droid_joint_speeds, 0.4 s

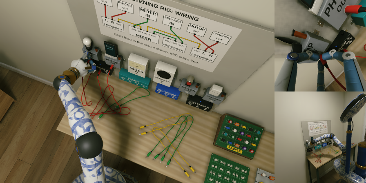R joints -20 35 32 81 95 -49 92, 668 343 244, 85 1 -52, -52 2 -85, 9, tips 0 -11 131, 13 7 131, -10 8 130. Torso joints 461. Base. Camera 199 -103 1282, 35 13 -93, 38 -92 1

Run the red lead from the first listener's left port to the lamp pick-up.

[-0.01, -0.12, 0.01, 0.18, -0.01, -0.02, 0.12, 1.00, 0.000, 0.003, -0.003, 0.000, 0.000, 0.000, 0.000, 0.000, 0.000, 0.000, 0.001, 0.000, -0.001]
